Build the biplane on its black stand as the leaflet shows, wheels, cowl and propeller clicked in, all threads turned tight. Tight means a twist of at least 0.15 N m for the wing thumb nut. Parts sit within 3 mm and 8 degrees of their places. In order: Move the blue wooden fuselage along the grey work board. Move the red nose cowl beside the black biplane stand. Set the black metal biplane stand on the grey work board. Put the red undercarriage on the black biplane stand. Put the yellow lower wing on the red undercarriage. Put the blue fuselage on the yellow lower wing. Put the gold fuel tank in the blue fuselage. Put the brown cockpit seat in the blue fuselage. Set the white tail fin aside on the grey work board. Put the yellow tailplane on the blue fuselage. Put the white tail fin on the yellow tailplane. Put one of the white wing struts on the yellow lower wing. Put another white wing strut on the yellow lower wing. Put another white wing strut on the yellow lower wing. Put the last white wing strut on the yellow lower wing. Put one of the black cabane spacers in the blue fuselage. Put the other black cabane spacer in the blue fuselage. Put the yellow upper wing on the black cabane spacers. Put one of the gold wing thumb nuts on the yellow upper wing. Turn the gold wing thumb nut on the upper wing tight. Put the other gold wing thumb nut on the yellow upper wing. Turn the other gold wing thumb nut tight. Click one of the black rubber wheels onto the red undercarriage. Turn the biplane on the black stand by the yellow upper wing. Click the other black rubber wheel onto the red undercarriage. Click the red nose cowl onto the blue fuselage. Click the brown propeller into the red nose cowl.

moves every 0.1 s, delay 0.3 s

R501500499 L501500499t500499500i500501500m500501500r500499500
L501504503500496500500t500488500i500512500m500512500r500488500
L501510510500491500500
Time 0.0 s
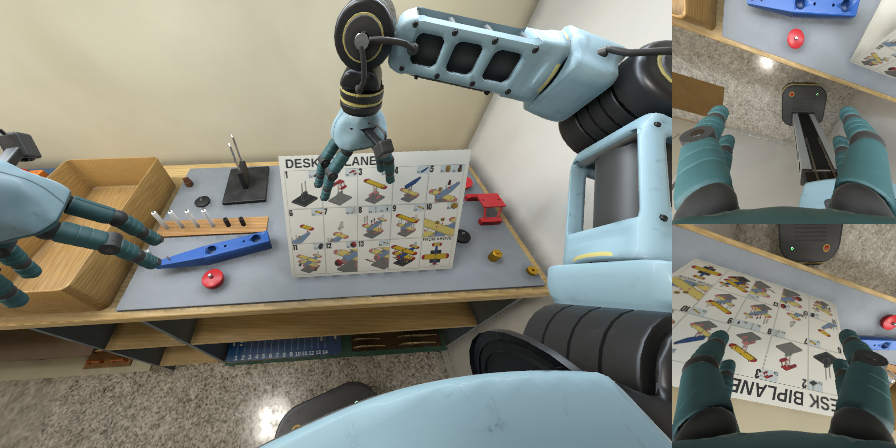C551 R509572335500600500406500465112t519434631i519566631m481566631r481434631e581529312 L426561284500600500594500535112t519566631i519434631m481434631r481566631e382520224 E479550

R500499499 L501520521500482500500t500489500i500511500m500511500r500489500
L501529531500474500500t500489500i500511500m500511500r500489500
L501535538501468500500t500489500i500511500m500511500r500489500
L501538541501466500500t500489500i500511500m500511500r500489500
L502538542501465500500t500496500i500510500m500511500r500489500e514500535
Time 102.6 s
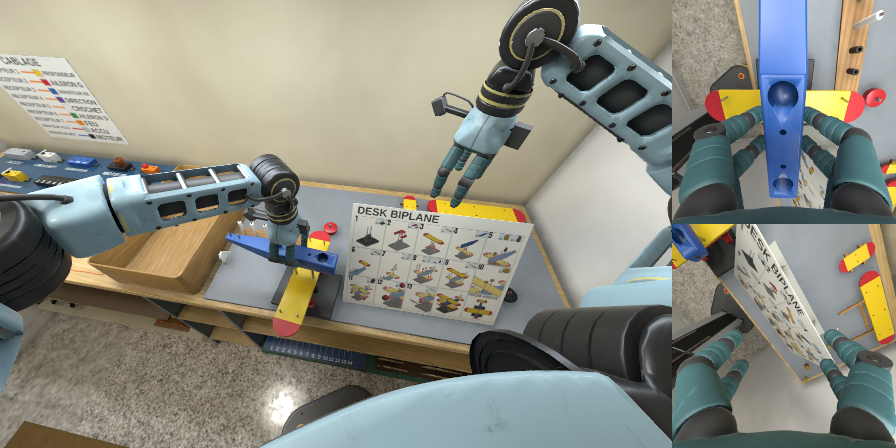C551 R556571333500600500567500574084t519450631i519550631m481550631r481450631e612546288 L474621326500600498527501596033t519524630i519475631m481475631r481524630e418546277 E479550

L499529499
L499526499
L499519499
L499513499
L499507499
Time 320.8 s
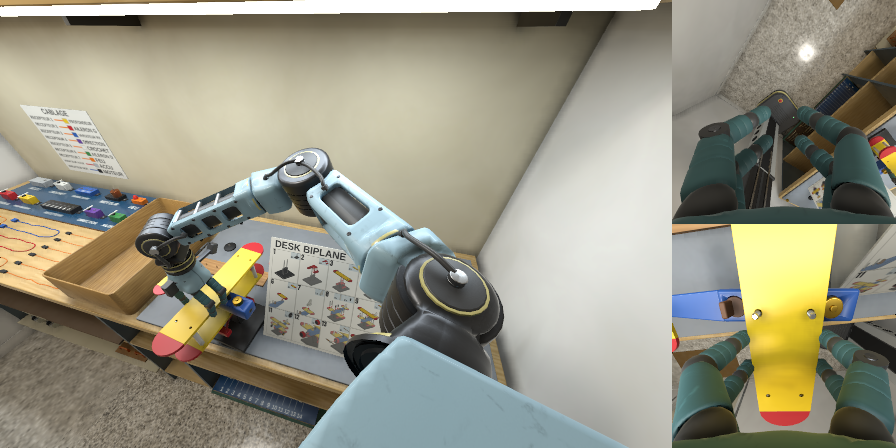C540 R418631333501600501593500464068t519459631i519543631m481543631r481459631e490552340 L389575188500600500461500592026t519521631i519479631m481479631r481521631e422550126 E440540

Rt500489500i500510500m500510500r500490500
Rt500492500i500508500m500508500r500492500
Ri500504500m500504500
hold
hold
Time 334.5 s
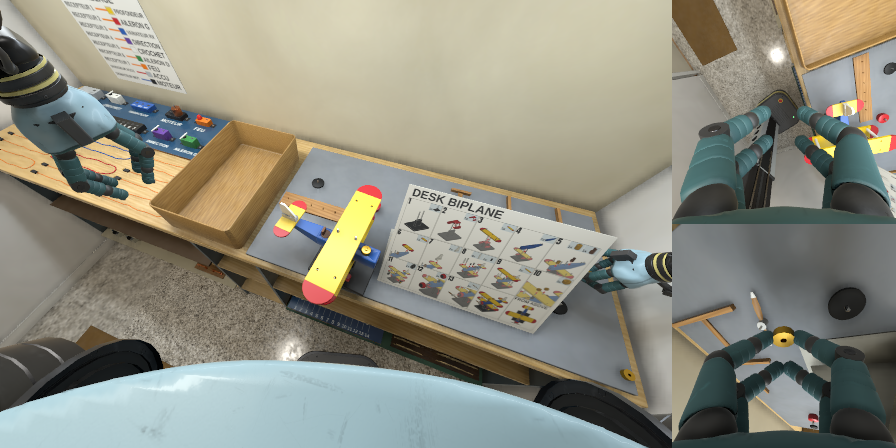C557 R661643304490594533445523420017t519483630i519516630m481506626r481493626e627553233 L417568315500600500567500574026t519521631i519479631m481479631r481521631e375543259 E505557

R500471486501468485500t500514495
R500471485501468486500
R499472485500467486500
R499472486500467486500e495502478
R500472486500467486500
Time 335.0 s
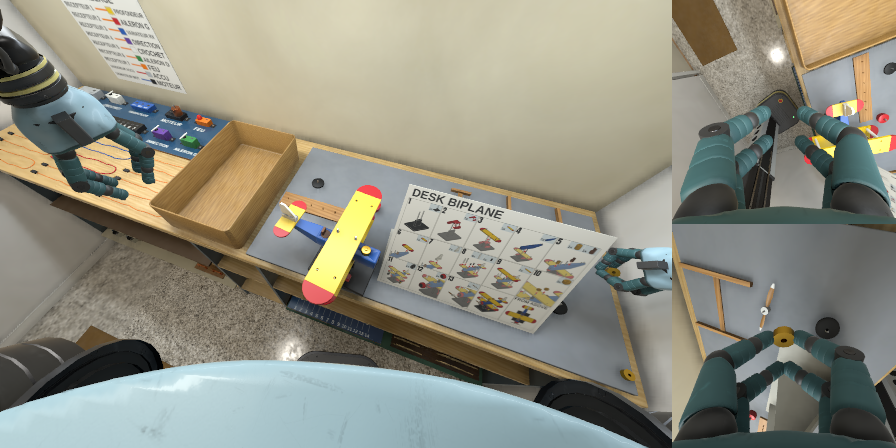C557 R662630298496595532497531405016t519484630i519516630m481505626r481494626e626551220 L417568315500600500567500574026t519521631i519479631m481479631r481521631e375543259 E505557

R500472486499467486500
R500472485498467486500
R500472486498467486500
R500472486498468486500
R499472485498467487500
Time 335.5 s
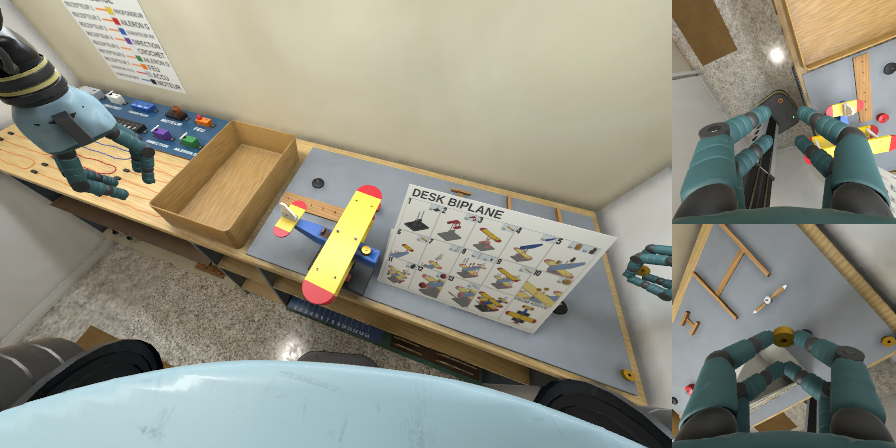C557 R662618292501595530550525417016t519484630i519516630m481505626r481494626e624551211 L417568315500600500567500574026t519521631i519479631m481479631r481521631e375543259 E505557

R498472486497467487500
R493474488496467487500e495500488
R484478492496467487500e495501488
R467485500496467487500e495501489
R450492508496467487500e496499491
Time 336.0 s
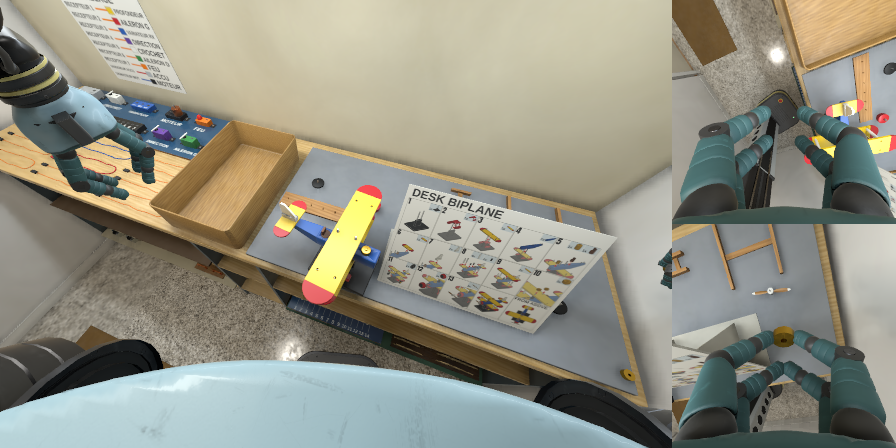C557 R662607287506596528585510447016t519484630i519516630m481505626r481494626e622550205 L417568315500600500567500574026t519521631i519479631m481479631r481521631e375543259 E505557

R435497514495468487500e498498496
R427501517495469488500e502496503
R423502518495469489500e505496511
R422503519494469490500e510497521
R422504519494469490500e512498531
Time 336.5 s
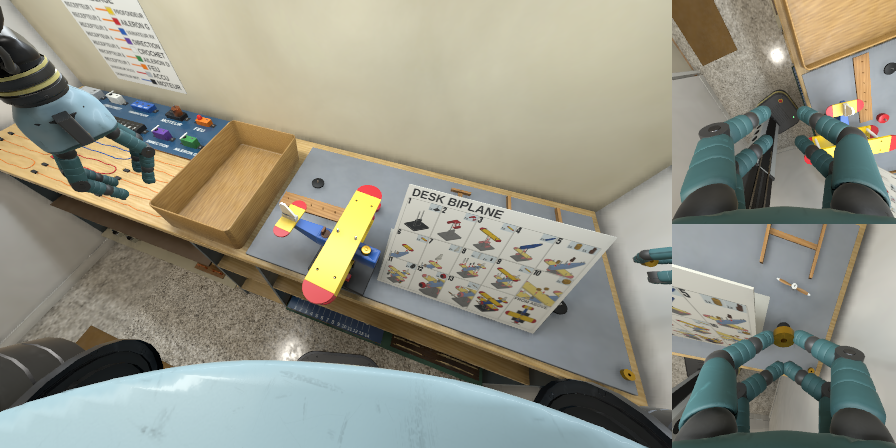C557 R641602290514596526599486500016t519484630i519516630m481505626r481494626e620550201 L417568316500600500567500574026t519521631i519479631m481479631r481521631e375543260 E505557

R422504519494469490500e514499543
R422504519494469490500
R422503519493469489500
R423503519493469489500
R423503519492469490500
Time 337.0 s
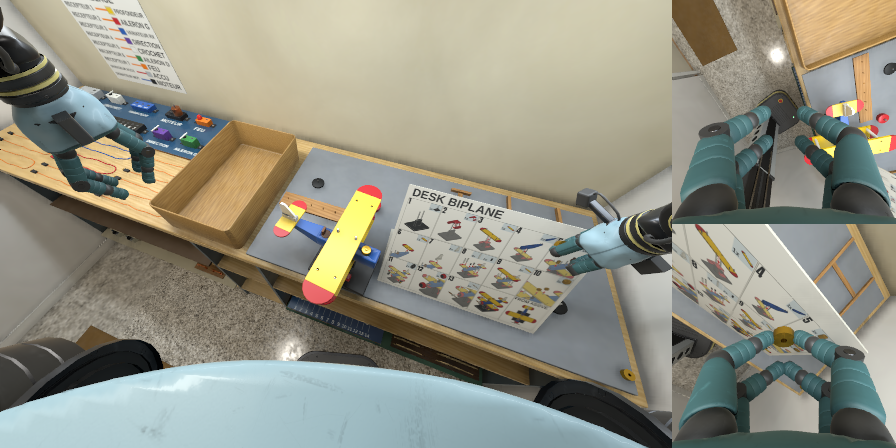C557 R607604299518595524584472546016t519484630i519516630m481505626r481494626e625549215 L417568316500600500567500574026t519521631i519479631m481479631r481521631e375543260 E505557

R423503518492469490500t500512495i500479490m500492496r500508496
R423503518492469490500t500514495i500477489m500489495r500510495e475503593
R423503518491469490500t500509497i500484493m500496499r500503499
R423503518491470490500t500507498i500486495m500499500r500501500
R423503518491470490500t500509497i500484493m500496498r500504498
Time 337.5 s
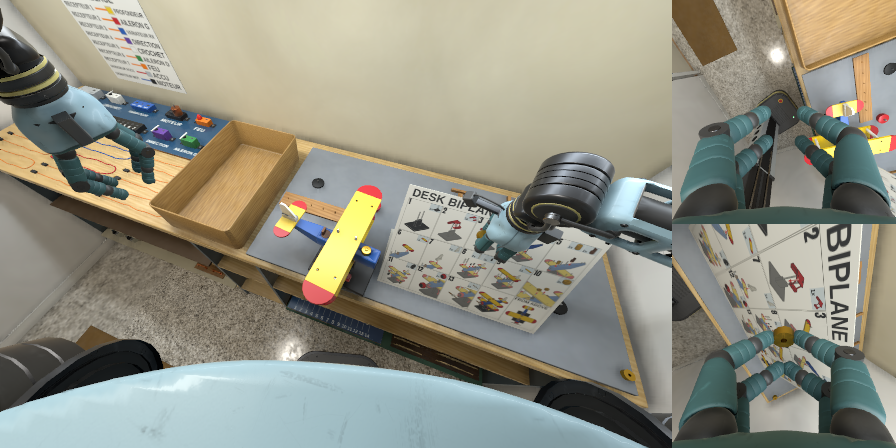C557 R573605308524595522548469582016t519484630i519516630m481506626r481494626e623551253 L417568315500600500567500574026t519521631i519479631m481479631r481521631e375543259 E505557

R423503518491469491500t500511496i500481492m500493496r500507497
R423503518490469491500t500513495i500479490m500491495r500509495
R423503518490469491500t500514494i500477489m500489494r500511494e424489548
R423503518490469491500e420486537
R425504518490470491500
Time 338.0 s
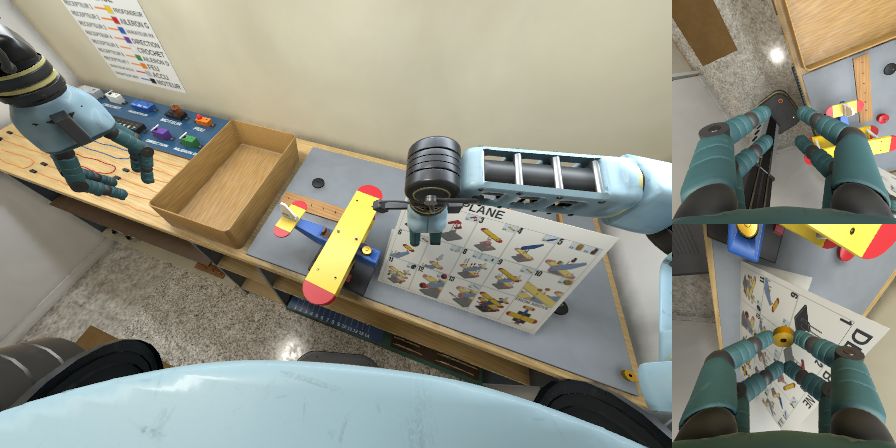C557 R540607317529594520501479598016t519483630i519516630m481506626r481494627e598551286 L417568315500600500567500574026t519521631i519479631m481479631r481521631e375543259 E505557

R433508516490473493500
R445512514492478495500
R466517508495486497500
R485519504
R497514501500497501500
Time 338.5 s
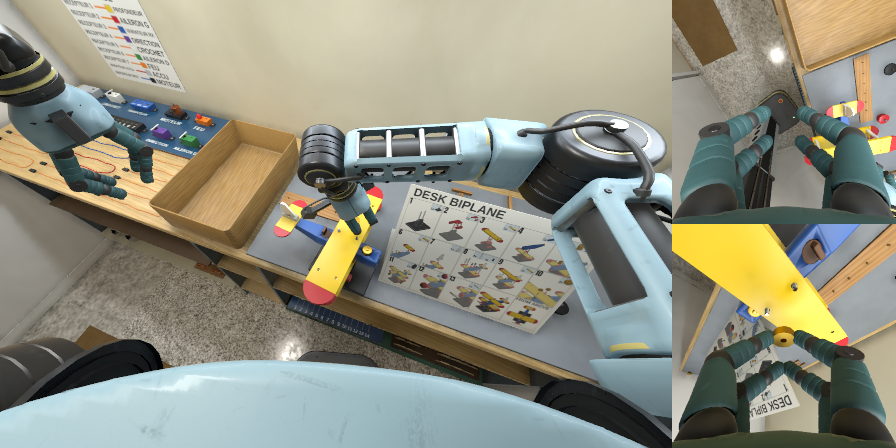C557 R511609324534592518461496592016t519483630i519516630m481505626r481494626e570547298 L417568315500600500567500574026t519521631i519479631m481479631r481521631e376543259 E505557

hold
Rt500509497i500484493m500496498r500503498
Rt500504499i500491496m500502501r500497501
hold
hold
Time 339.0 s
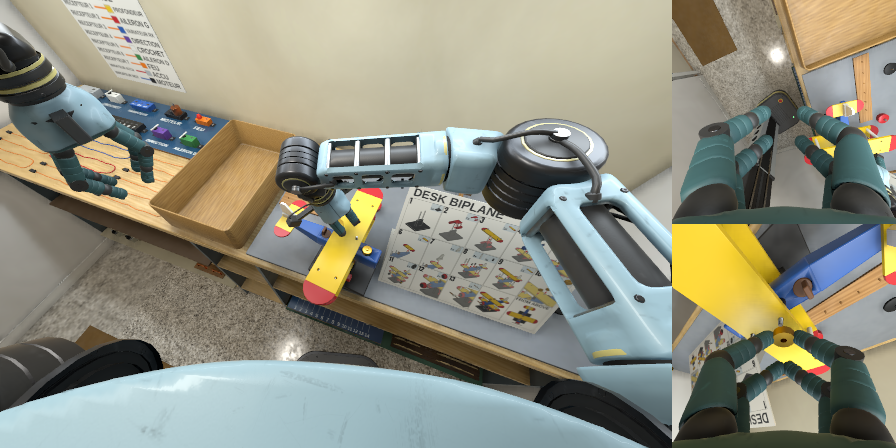C557 R505615326534592519452500588016t519483630i519516630m481506626r481494626e560550299 L418568315500600500567500574026t519521631i519479631m481479631r481521631e375543259 E505557

hold
R503500499
R504500498
hold
hold
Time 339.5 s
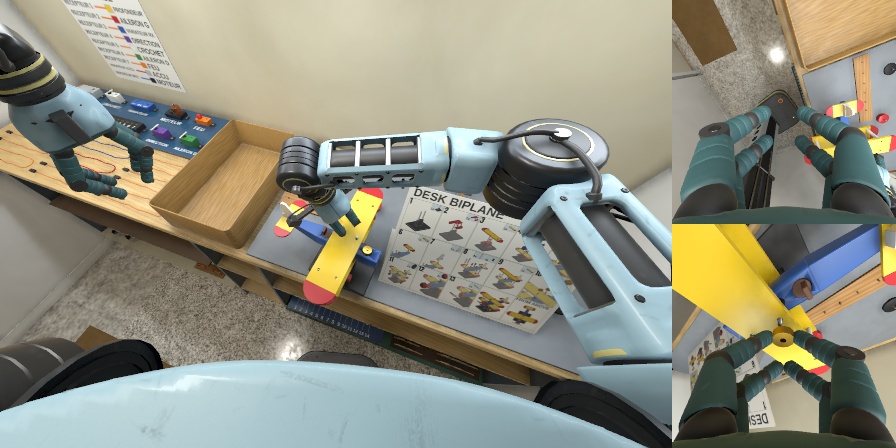C557 R505615326534592519452499588018t519482630i519516630m481507627r481491627e560550299 L418568315500600500567500574026t519521631i519479631m481479631r481521631e375543259 E505557

hold
R500500497499500498500
R499501496498500497500
R499501496
hold
hold
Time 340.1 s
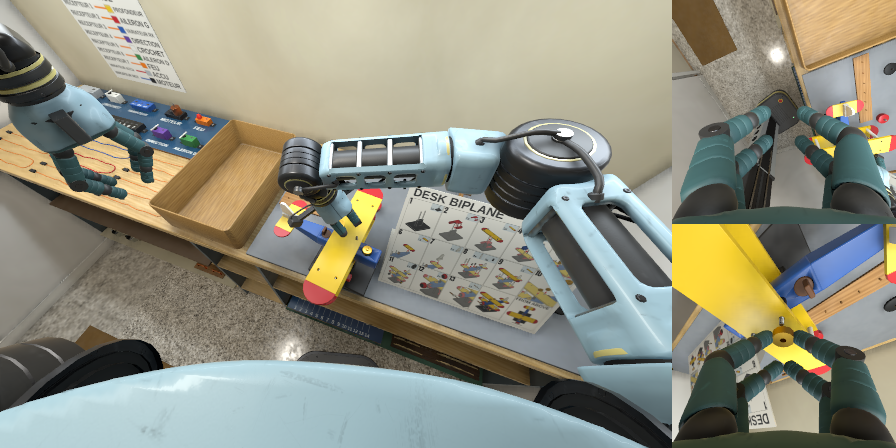C557 R505615326535592518452501588018t519482630i519516630m481507627r481491627e559550299 L417568315500600500567500574026t519521631i519479631m481479631r481521631e375543259 E505557

hold
hold
R501501498
R500502498
R500504498
R501504499
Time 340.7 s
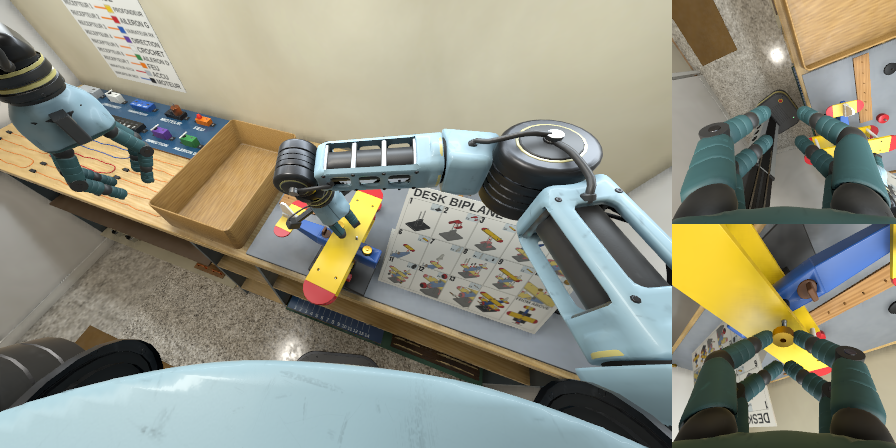C557 R505615325536592517452502588018t519482630i519516630m481507627r481491627e559551299 L418568315500600500567500574026t519521631i519479631m481479631r481521631e375543259 E505557

R501505499
R502505499
R501505498
hold
R501502498
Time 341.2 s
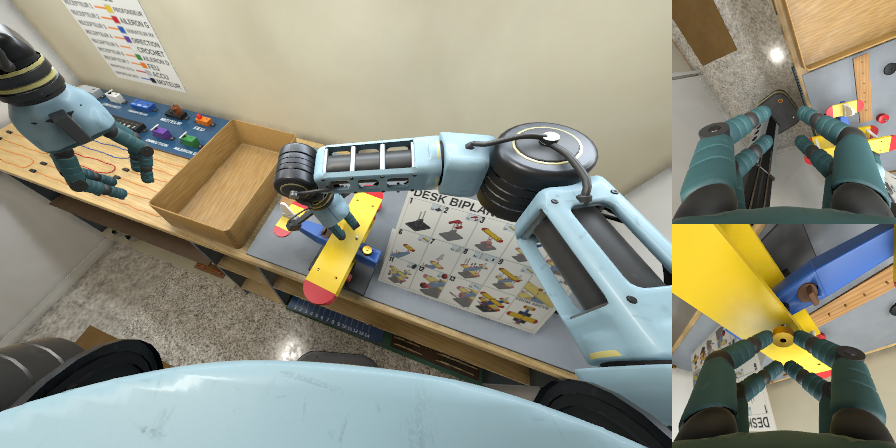C557 R505618325536592517452502588018t519482630i519516630m481507627r481491627e558552299 L417568315500600500567500574026t519521631i519479631m481479631r481521631e375543259 E505557

hold
Rt500506498i500491497
Rt500507498i500488496m500498499r500503499
Rt500509497i500485495m500496498r500505498
R501500498501505501500t500511496i500482493m500493496r500508497
R502500497502514502500t500512496i500480492m500492496r500509496
R502500496502527502500t500513495i500478490m500490495r500509495
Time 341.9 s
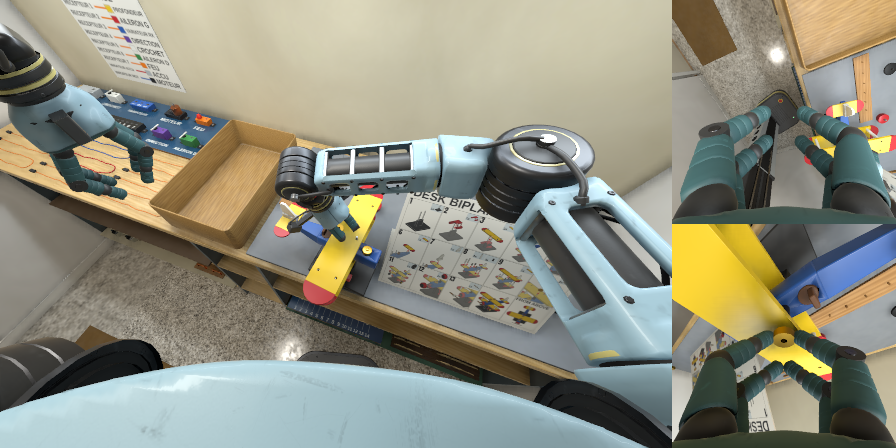C557 R505619325536592517452502588017t518483630i519517630m481507627r481493627e558552299 L417568315500600500567500574026t519521631i519479631m481479631r481521631e375543259 E505557

R503500495501540501500i500479491m500491496e490506499
R502500494501552500500t500512495r500508496e485503499
R501499493500562500500e490507498
R500499493500568500500e494513498
R500500493500570500500
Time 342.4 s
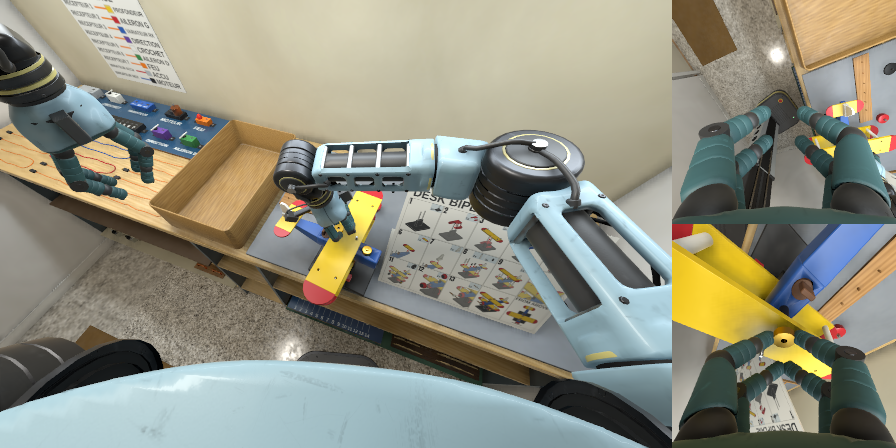C557 R505619324538592505486500599016t518484630i519516630m481506626r481494626e557554299 L417568315500600500567500574026t519521631i519479631m481479631r481521631e375543259 E505557

R499500493500570500500
R497500493500570500500
R496499494500571500500
R496500495500571500500
R496500497500571500500
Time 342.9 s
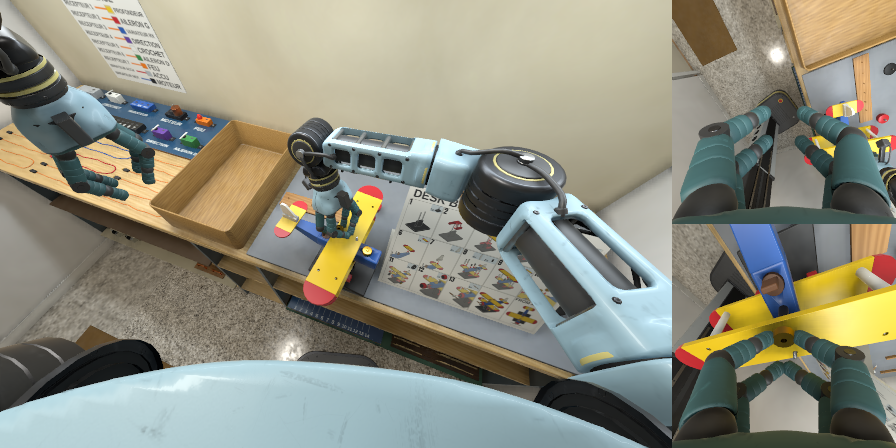C557 R504619321524592470578500562016t518484630i519516630m481505627r481494626e556559298 L418569315500600500567500574026t519521631i519479631m481479631r481521631e376543258 E505557

R495499498500571501500
R495499499500571501500
R496499500500571501500
R496500501500571501500
R497500502500571501500i499481491m500492496
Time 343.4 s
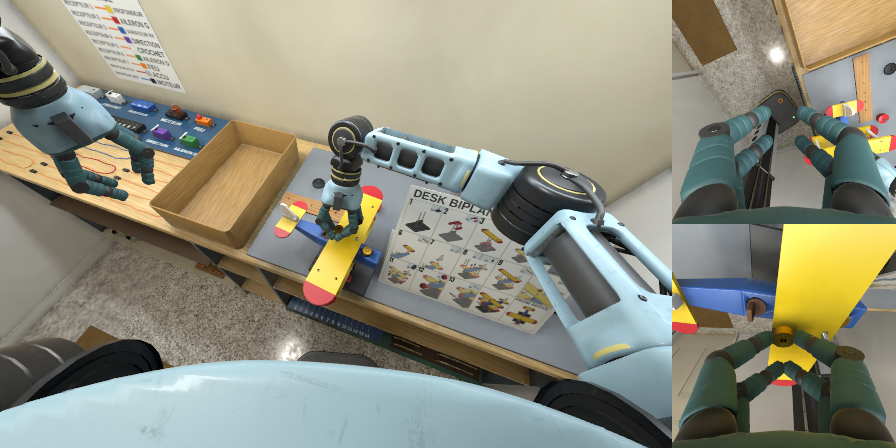C557 R500619320481592467587500450016t518483630i519516630m481505627r481494626e574565295 L417569315500600500567500574026t519521631i519479631m481479631r481521631e375543258 E505557

R498499503500571501500
R499499504500571502500
R501499504500571502500
R502499503500571502500
R503499503500571501500
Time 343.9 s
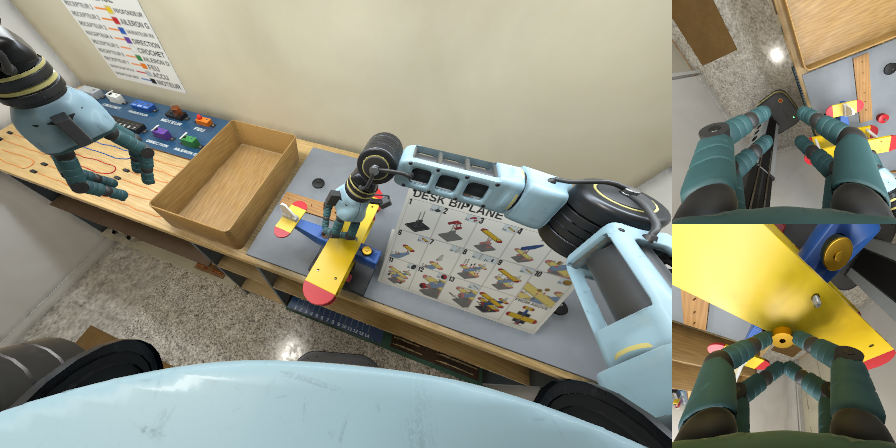C557 R498620323462592502496501400016t518482630i519515630m481505627r481494626e589566290 L417569315500600500567500574026t519521631i519479631m481479631r481521631e375543258 E505557

R504499503501571501500
R504499502501564501500i499482492
R504499500501553501500
R503499499501536500500
R502499499501519500500
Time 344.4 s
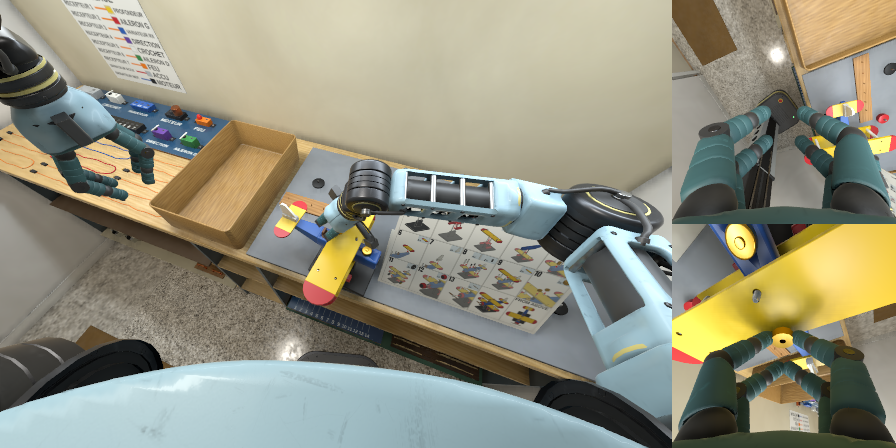C557 R500620326482592535411500455016t518483630i519515630m481505627r481494626e585568291 L417569315500600500567500574026t519521631i519479631m481479631r481521631e375543259 E505557

hold
hold
hold
R500499498500500500500i499482492
Rt500507498i499490496m500496498r500504498
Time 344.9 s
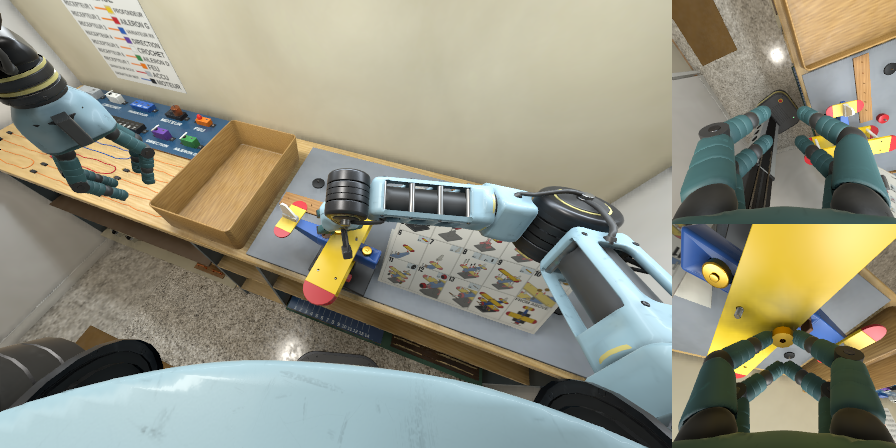C557 R501619327494592539401500485016t518483630i519515630m481505627r481494626e580571292 L417569315500600500567500574026t519521631i519479631m481479631r481521631e375543259 E505557

Rt500501500i500501500m500501500r500501500
R500499498500493500500t500498500i500502500m500502500r500498500
R499499498500483500500t500497500i500503500m500503500r500497500
R498499497500466500500e518492496
R498498497500450500500
R498497496500438500500
R498497495500432500500
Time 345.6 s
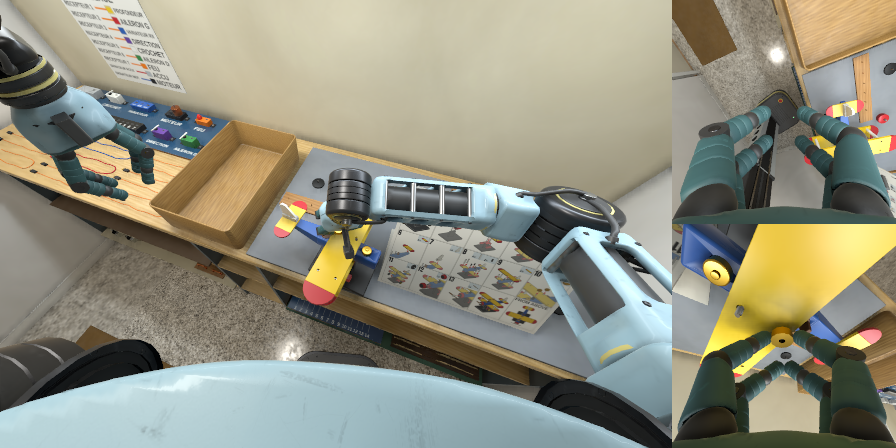C557 R500619327491592538403500478021t518480630i519517630m481508627r481492627e581570292 L417569315500600500567500574026t519521631i519479631m481479631r481521631e375543259 E505557

R498498494501430501500
R498498494501429501500m500502501r500498501
R500499493500429501500t500501500i500502500m500508502r500493502
R501499493500429500500i500502501m500510503r500490503
R502500492500429500500t500500501i500502501m500509503r500491503
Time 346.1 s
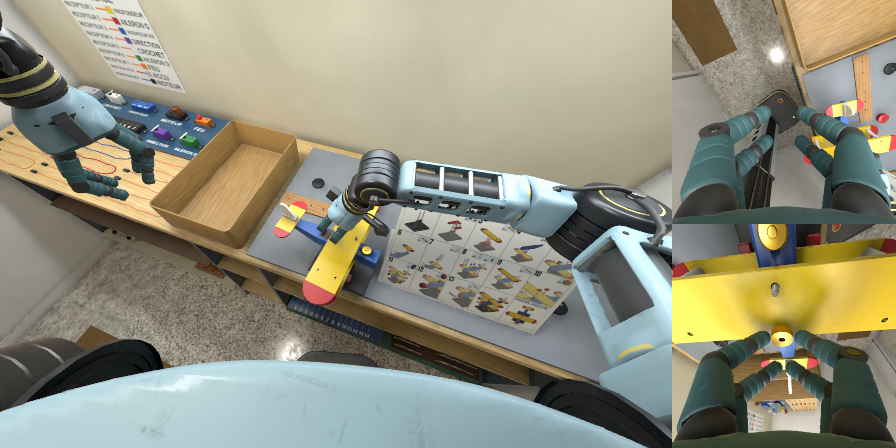C557 R498619325466592517457500410024t518478630i519519630m481509627r481490627e589566289 L417569315500600500567500574026t519521631i519479631m481479631r481521631e375543259 E505557

R503499492500429501500i500502501m500506502r500494502
R505499493500429501500m500504502r500496502
R506499494500429501500t501499500
R507500495501429500500
R507500497501429500500m500501500r500499500
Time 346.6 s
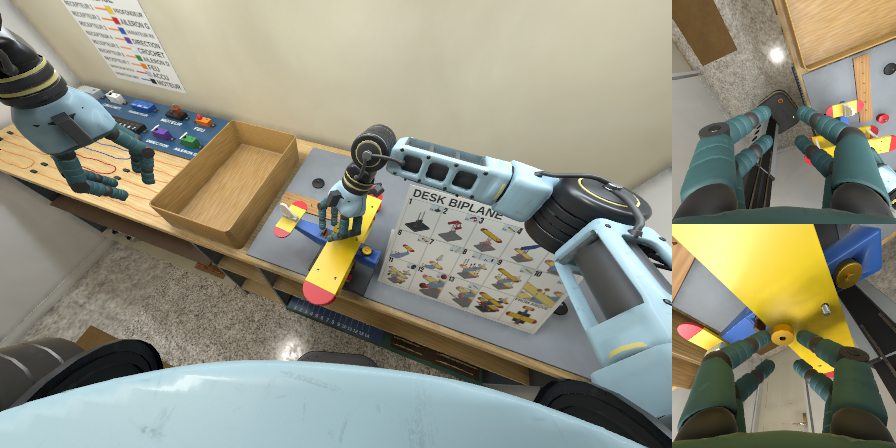C557 R499619321471592474567500426026t518479631i519521631m481520630r481480630e578565294 L417569315500600500567500574026t519521631i519479631m481479631r481521631e375543258 E505557

R508500499501430499500
R508499500500430499500
R507499501501430500500e469481504
R507500503500429500500e478479502
R506500504500429500500
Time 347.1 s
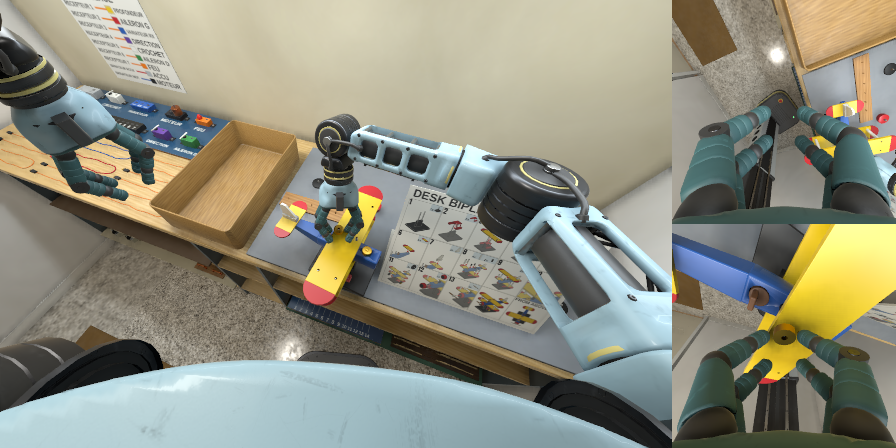C557 R502619319505592462599500514027t519478631i519521631m481522631r481478631e563562297 L417569315500600500567500574026t519521631i519479631m481479631r481521631e375543258 E505557

R505500505500430499500
R503499505500430500500
R501499505500430500500
R500500505500430500500
R499501505501430500500
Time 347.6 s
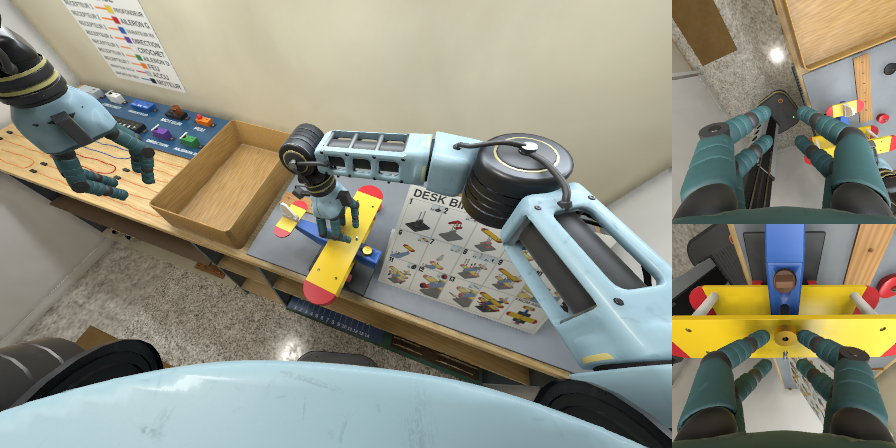C557 R506619322538592491525500597028t519478631i519522631m481522631r481478631e555553299 L418568315500600500567500574026t519521631i519479631m481479631r481521631e376543259 E505557

R498501504500430499500
R496502503500430499500
R495502502500436499500
R496501501500448500500
R498501500500464500500
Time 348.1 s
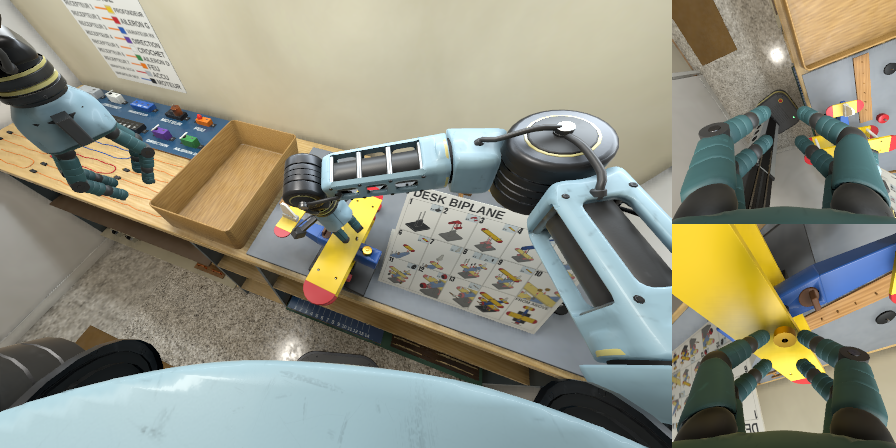C557 R505620326529592526434499575028t519478631i519522631m481522631r481478631e562547299 L418568315500600500567500574026t519521631i519479631m481479631r481521631e375543259 E505557

R500501500500481500500
Rt499500500
hold
R501501500
Rt500499501
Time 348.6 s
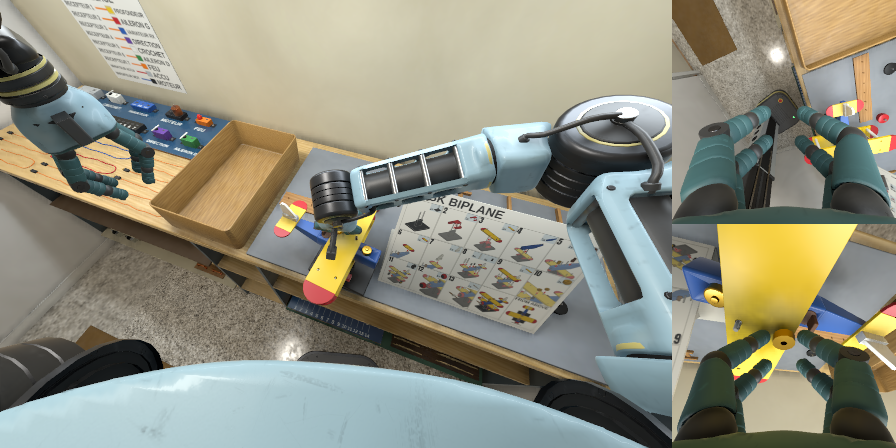C557 R502620327505592539401500512027t519479631i519522631m481522631r481478631e571543298 L417568315500600500567500574026t519521631i519479631m481479631r481521631e375543259 E505557

Rt500504500i500496500m500495500r500505500
R501499500499502501500
Rt500505500i500496500m500495500r500505500
R501499500t500505500i500495500m500495500r500505500
R501499500500502501500t501504499i500493498m500493498r500507498
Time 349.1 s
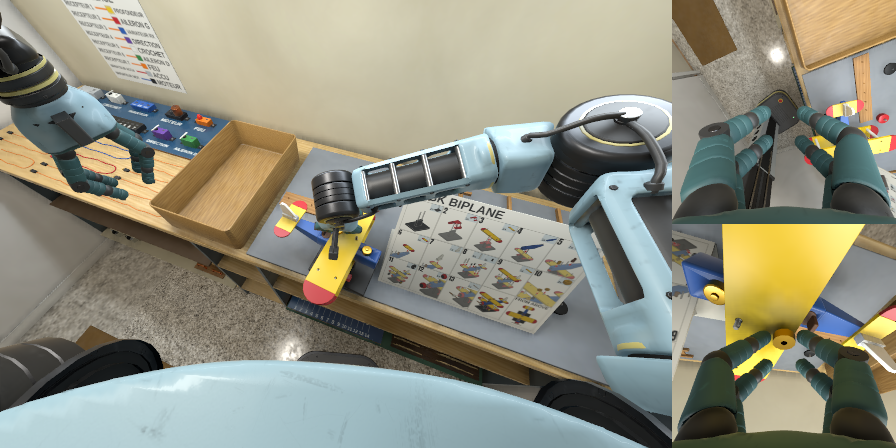C557 R502620327505592539401500511022t518481631i519519631m481519631r481481631e571543298 L417568315500600500567500574026t519521631i519479631m481479631r481521631e375543259 E505557

Rt501510496i500484494m500486494r500514494
R501499500500505500500t500514493i500478489m500481490r500519490
R502499499500509500500i500479490m500485492r500515492
R503499499500520500500t500515494i500477490m500488495r500511495
R504499499500533500500m500489495
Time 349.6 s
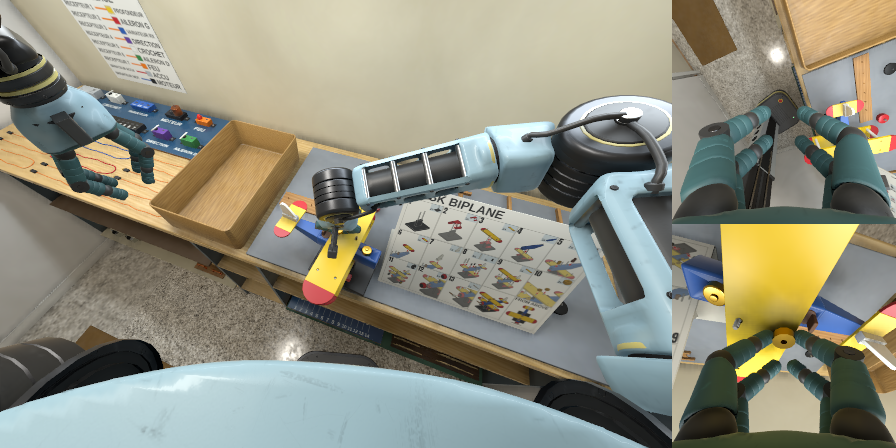C557 R502620327505592538401499514018t519483630i519517631m481506627r481494627e571543298 L417568315500600500567500574026t519521631i519479631m481479631r481521631e375543259 E505557

R505499498500548500500
R506499496500560500500
R506499495500568500500
R505499494500572499500
R504499493500573499500
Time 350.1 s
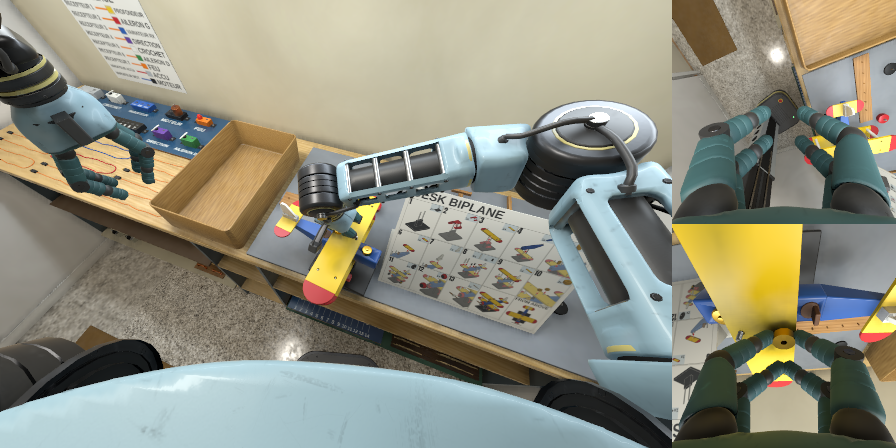C557 R504620327524593530422500563017t519483630i519517631m481505627r481494627e564546299 L417568315500600500567500574026t519521631i519479631m481479631r481521631e375543259 E505557

R503499492500573499500
R502499491500573500500
R501499491500573500500
R499499492499573500500
R498499492499572500500
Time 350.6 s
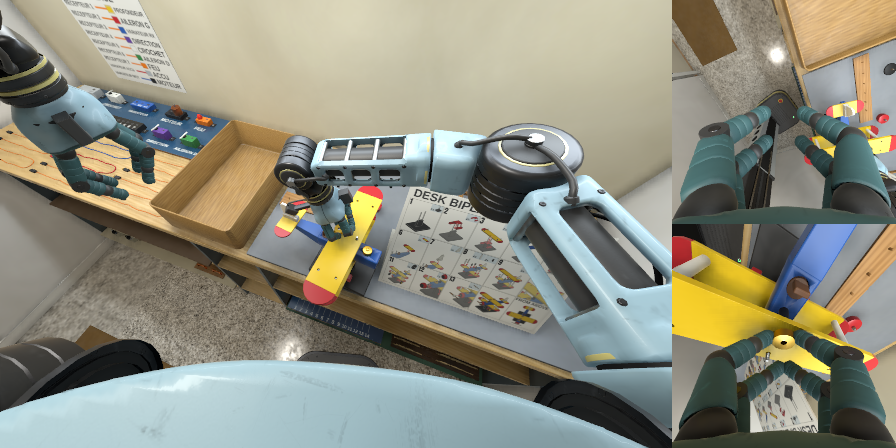C557 R505620323537592492520500598017t519483630i519516631m481505627r481494627e555553298 L418568315500600500567500574026t519521631i519479631m481479631r481521631e376543259 E505557

R497499493499572500500
R496499494499572500500
R496499495499564500500t499515495i501478490
R497499496499548500500i501478490
R497499497499534500500i502478490
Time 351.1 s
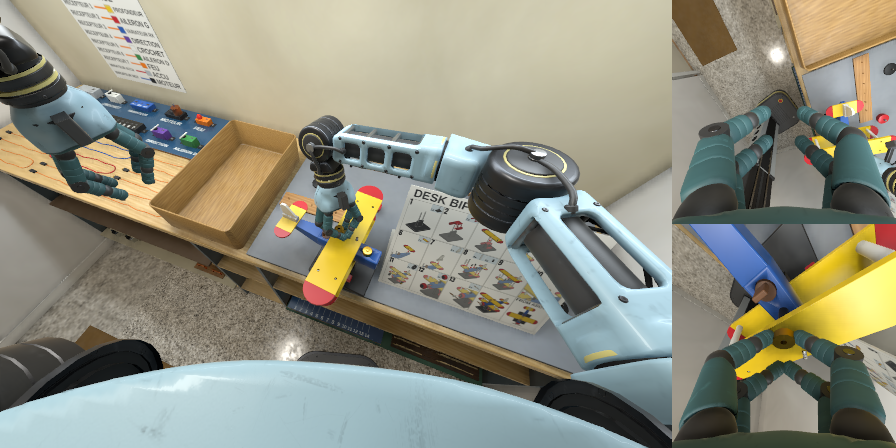C557 R503620320509592463597501526017t519483630i519516631m481505627r481494627e561558298 L418568315500600500567500574026t519521631i519479631m481479631r481521631e376543258 E505557

R498499497499527500500i502478490
R498499497499525500500t500515494i502478490
R498499497500524501500i502478490
R498499497500524501500i502478490
R498499497500524501500i502478490
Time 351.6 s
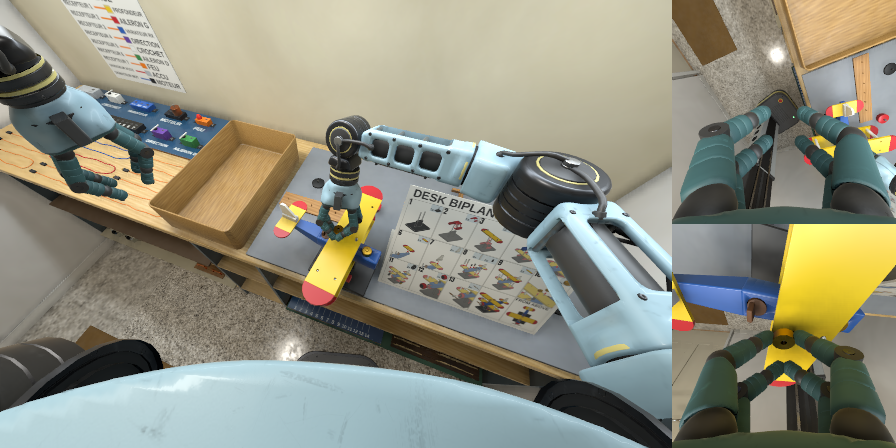C557 R501620320489592463596500472017t518483631i519516631m481505627r481494627e569560297 L417568315500600500567500574026t519521631i519479631m481479631r481521631e375543258 E505557

R498499498499524500500i502478490
R498499498499523500500i502478490
R498499498500523501500i502478490
R498499498500524501500i502478490
R498499499500533501500i502478490
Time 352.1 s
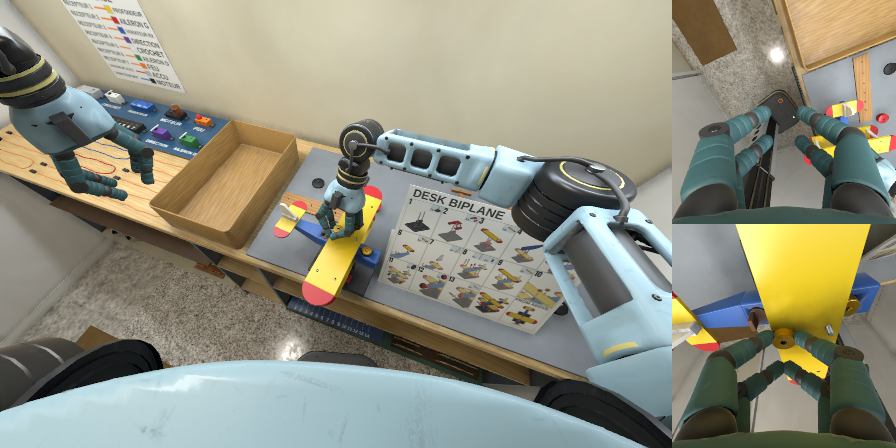C557 R500620321475592469577500437017t519483631i519516631m481505627r481494627e577561295 L417568315500600500567500574026t519521631i519479631m481479631r481521631e375543258 E505557

R497500501500548500500i502478490
R497499502500553500500i502478490
R498499501500545501500i502478490
R498499501500533501500i502478490
R498499500500526501500i502478490
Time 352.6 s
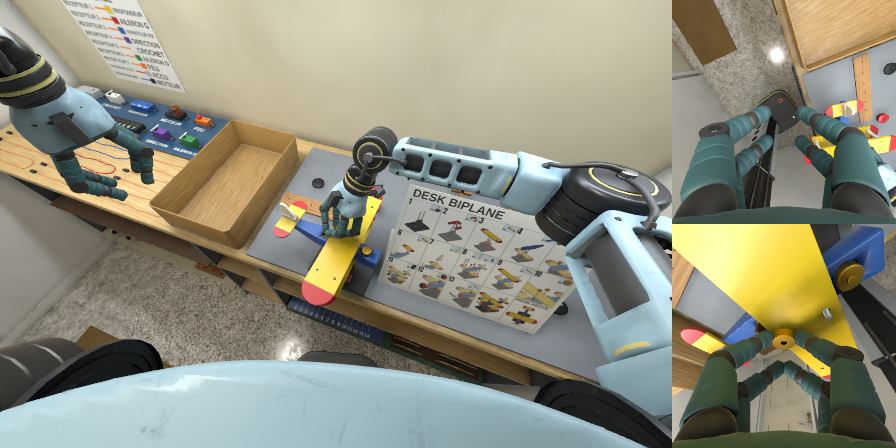C557 R498620323463592488530500405017t518483631i519516631m481505627r481494627e585560292 L417568315500600500567500574026t519521631i519479631m481479631r481521631e375543258 E505557

R499499500500524501500i502478490
R499499500500524501500i502478490
R499500501500533500500i502478490
R500500503499548500500i502478490
R502500504500562500500i502478490
